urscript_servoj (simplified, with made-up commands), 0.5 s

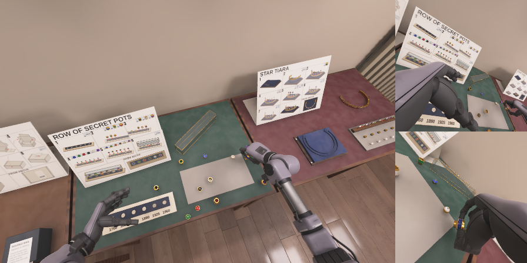R joints -7 21 94 42 -42 -33, 470 -351 47, 21 2 -98, 90 39 20, 10, tips 14 28 108, 22 61 110, 5 45 63, -12 43 56, -28 39 51. L joints -26 23 135 51 -51 51, 369 170 237, 9 -90 -43, -95 -20 22, 96, tips 15 12 123, 26 -105 124, 5 -106 125, -16 -106 122, -40 -102 103. Torso joints 581. Base. Head -17 60. Camera 224 -20 877, 48 -15 -87, -30 -96 0
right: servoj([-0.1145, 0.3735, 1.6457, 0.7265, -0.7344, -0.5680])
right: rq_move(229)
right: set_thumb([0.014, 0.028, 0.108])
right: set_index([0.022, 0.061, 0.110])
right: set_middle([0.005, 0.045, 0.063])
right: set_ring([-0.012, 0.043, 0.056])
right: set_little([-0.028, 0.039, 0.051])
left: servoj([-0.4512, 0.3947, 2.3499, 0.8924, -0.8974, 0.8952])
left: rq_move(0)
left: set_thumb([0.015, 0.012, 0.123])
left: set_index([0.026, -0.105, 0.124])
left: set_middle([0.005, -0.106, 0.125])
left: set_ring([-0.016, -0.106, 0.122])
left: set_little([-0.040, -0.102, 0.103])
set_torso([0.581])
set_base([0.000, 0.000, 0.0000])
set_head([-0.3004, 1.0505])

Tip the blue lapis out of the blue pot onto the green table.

right: servoj([0.1712, 0.1540, 1.3346, 0.3620, -0.7604, 0.0880])
right: rq_move(255)
right: set_thumb([0.017, 0.038, 0.105])
right: set_index([0.021, 0.051, 0.105])
right: set_little([-0.027, 0.039, 0.052])
left: servoj([-0.4516, 0.3966, 2.3497, 0.8949, -0.8968, 0.8949])
